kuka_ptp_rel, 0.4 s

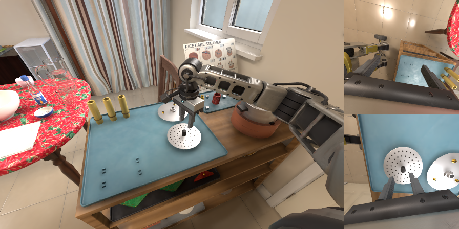R joints 67 45 -65 96 -105 100 121, 467 -228 107, -1 0 -100, 96 27 -1, 40. L joints 143 60 -123 124 -61 89 -36, 332 242 273, 0 0 -100, 100 -4 0, 110. Torso joints 378. Base. Head -22 40. Camera 119 -31 480, 71 -28 -65, -37 -93 0

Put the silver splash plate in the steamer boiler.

R: PTP_REL {A1 0.17, A2 -1.15, A3 -0.50, A4 -0.56, A5 -0.23, A6 -0.17, A7 -2.77}
L: PTP_REL {A1 -0.04, A2 0.05, A3 -0.03, A4 -0.06, A5 -0.04, A6 0.01, A7 -0.09}
